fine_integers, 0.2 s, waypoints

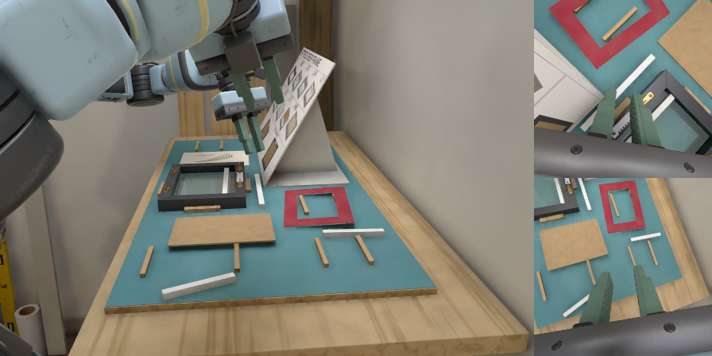R 472 -216 279, 37 44 -82, 92 -29 26, 26. L 534 129 110, 18 -43 -89, -92 -38 0, 18. Base. Camera 333 -789 384, 23 91 -34, 97 -25 -2
47237,-21644,27922,-22541,-17994,-8995,2608,53408,12868,11012,23431,-15688,5731,1768,0,0,0

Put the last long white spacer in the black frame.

47221,-21643,27956,-22535,-17992,-9000,2608,53269,10098,10201,20676,-18316,5246,1768,0,-1,1
